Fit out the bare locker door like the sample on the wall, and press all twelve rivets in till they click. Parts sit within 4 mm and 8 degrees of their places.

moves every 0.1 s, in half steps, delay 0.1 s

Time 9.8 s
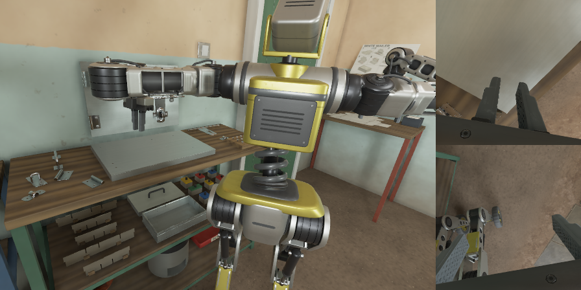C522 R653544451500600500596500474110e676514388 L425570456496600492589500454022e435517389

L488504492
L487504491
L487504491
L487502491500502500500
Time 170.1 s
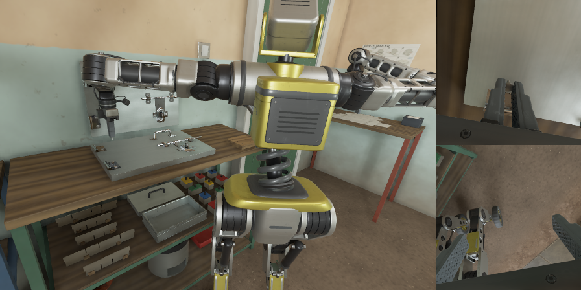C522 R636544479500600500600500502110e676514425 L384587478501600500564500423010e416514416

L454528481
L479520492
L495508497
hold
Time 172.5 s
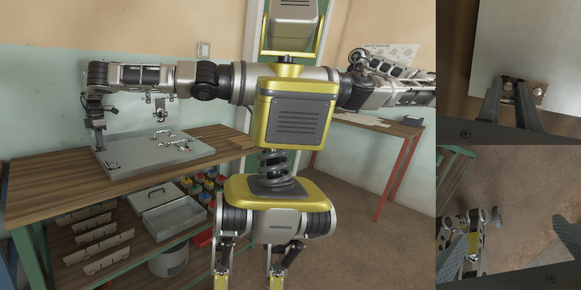C522 R636544479500600500600500502110e676514425 L375596475500600500564500423018e416518420

hold
hold
L500500500500500500482
hold
hold
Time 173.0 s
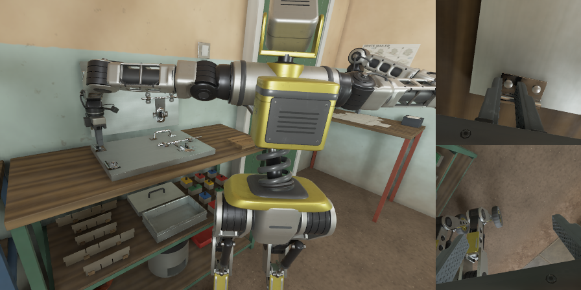C522 R636544479500600500600500502110e676514425 L376595475500600500564500423009e416518420

hold
hold
L500510500
L500520500
L500526500
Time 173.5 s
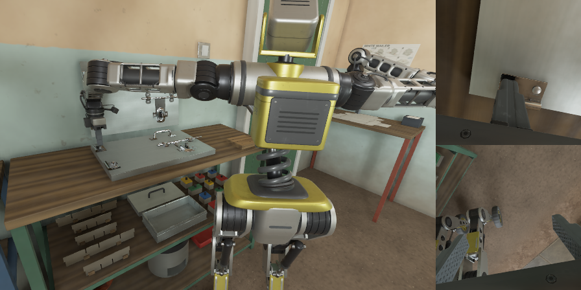C522 R636544479500600500600500502110e676514425 L376597475500600500564500423000e416518420

L500528500
L500530500
hold
hold
L500514500
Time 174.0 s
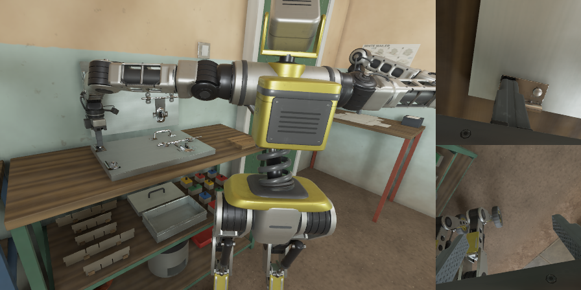C522 R636545479500600500600500502110e676513425 L376597475500600501564501423000e416519420

L500496500
L501470498
L505440494
L522416475e500456446
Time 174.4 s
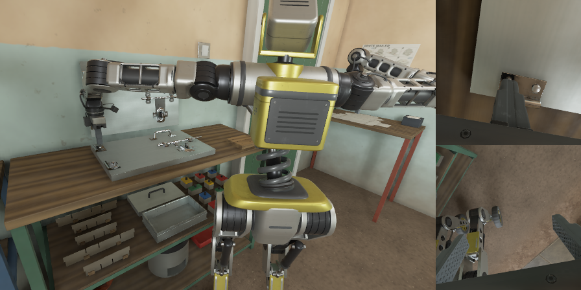C522 R636544479500600500600500502110e676514425 L376593475500600500563500423000e416517419

L539408453500500500540
L555414431500500500540
L562428426498500499540
L554448438499500497540
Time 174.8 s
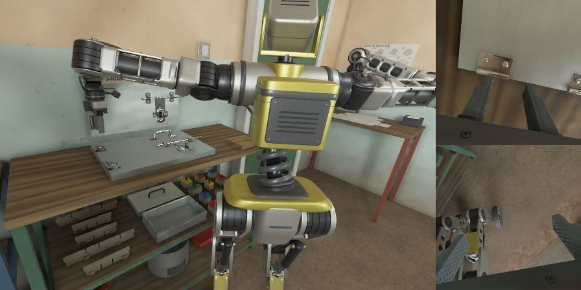C522 R636544479500600500600500502110e676514425 L385575464499600500563501423053e418506404

L539466454499500497535
L520482474
L507494490
hold
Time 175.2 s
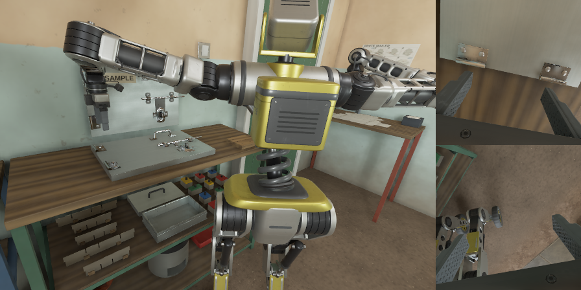C522 R636544479500600500600500502110e676514425 L391568455500600500564500423090e422498393

L502502501500500500500
hold
L500500500
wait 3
L498500499
hold
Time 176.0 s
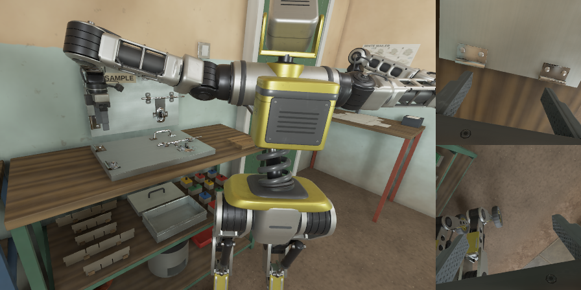C522 R636544479500600500600500502110e676514425 L391568455500600500564500423090e423498392

hold
hold
hold
hold
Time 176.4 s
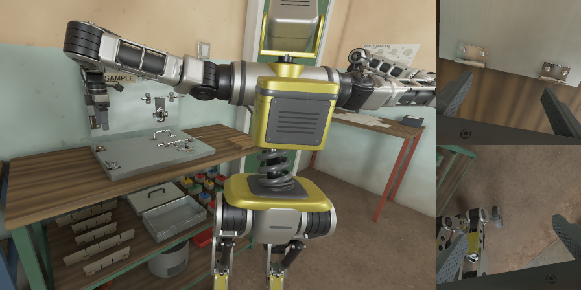C522 R636544479500600500600500502110e676514425 L391568455500600500564500423090e423498392

hold
hold
hold
hold
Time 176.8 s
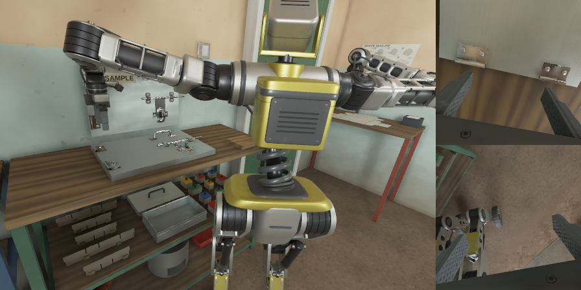C522 R636544479500600500600500502110e676514425 L391568455500600500564500423090e423498392

done
